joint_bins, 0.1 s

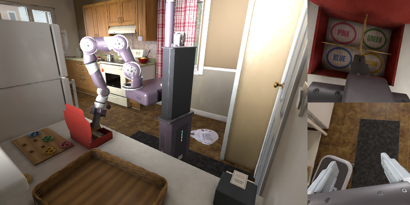R joints 61 9 60 111 90 32 0, 263 -313 128, 46 26 -85, 50 -87 0, 94. L joints 55 22 59 115 31 -38 19, 135 435 68, -10 41 -91, 98 21 -1, 1. Torso joints 760. Base. Camera -769 758 566, 69 -63 -36, -67 -74 1

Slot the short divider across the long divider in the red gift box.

128 128 128 128 128 128 128 255 128 130 129 126 127 127 129 0 128 128 128 128
